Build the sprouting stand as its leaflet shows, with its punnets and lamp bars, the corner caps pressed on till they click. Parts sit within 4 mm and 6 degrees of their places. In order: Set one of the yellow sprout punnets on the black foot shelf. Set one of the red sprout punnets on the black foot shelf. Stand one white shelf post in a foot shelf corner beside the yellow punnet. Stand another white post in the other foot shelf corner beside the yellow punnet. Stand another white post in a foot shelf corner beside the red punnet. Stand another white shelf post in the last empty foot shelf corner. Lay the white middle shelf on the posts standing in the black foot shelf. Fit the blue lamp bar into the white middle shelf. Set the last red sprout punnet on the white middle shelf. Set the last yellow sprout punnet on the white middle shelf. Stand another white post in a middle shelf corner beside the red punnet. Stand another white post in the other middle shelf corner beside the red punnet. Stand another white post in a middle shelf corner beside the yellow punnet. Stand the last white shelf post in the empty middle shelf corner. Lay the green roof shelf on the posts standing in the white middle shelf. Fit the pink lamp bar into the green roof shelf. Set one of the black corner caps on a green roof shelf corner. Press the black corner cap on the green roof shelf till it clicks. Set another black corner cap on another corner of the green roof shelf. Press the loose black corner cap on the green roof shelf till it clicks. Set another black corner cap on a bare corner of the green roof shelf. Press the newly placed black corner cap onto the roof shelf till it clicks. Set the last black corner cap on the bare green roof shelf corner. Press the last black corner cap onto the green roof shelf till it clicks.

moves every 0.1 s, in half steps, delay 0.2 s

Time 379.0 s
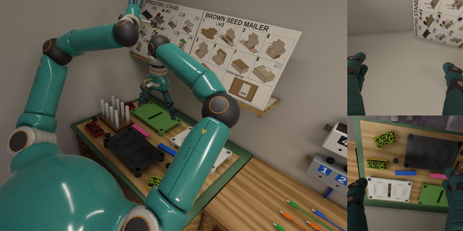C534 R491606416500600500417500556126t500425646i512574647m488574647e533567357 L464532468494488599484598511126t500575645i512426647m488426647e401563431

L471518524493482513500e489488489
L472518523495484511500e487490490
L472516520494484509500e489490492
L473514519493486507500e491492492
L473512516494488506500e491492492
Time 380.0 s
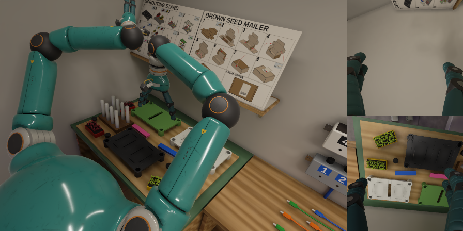C534 R491606416500600500417500556126t500425646i512574647m488574647e533567357 L449541479468495595466594493126t500575645i512426647m488426647e396559426

L496502504
hold
hold
hold
L501502499
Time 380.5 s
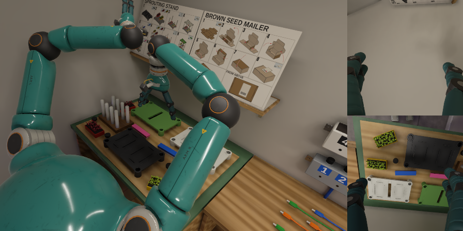C534 R491606416500600500417500556126t500425646i512574647m488574647e533567357 L448541479466496594465593492126t500575645i512426647m488426647e395559426

L503510500494502503500
L506528506485504510500
L511550511472508517500
L517576514459512525500
L521598510450518532500e499528527
L521616501440524539500e496536533
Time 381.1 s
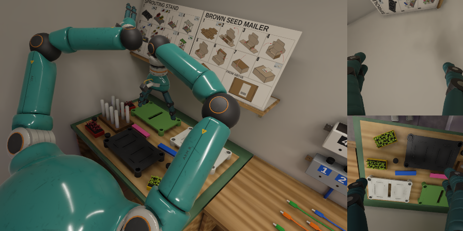C534 R491606416500600500417500556126t500425646i512574647m488574647e533567357 L450552481471511595454586476126t500575645i512426647m488426647e395561429

L520628491433532543500e492540534
L517634477429540545500e489542534
L512636462426546545500e485546533
L506632445424554544500e483548531
L500618431426560539500e481548529
